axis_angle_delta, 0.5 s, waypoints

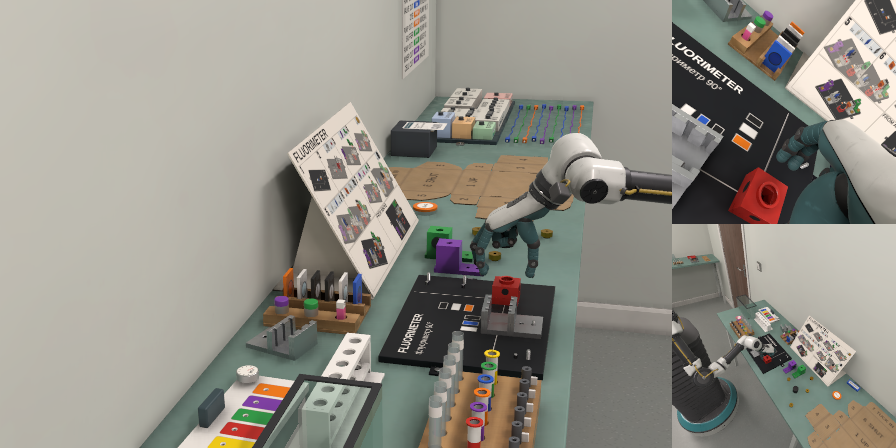R 439 -424 59, 0 0 -100, 98 -19 0, 62, tips 16 7 125, 24 85 126, 7 85 126, -10 41 60, -21 40 54. Base. Camera 566 1056 670, 11 -94 -34, -99 -10 -3

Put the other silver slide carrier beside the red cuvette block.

position: 7.2 0.0 3.1; rotation: -0.01 0.00 -1.00 16.7; gripper: 6.2; thumb: 0.0 0.0 0.0; index: 0.0 0.1 0.0; middle: 0.0 0.1 0.0; ring: 0.0 0.0 0.3; little: 0.0 0.0 0.4
base: 0.0 0.0 0.0
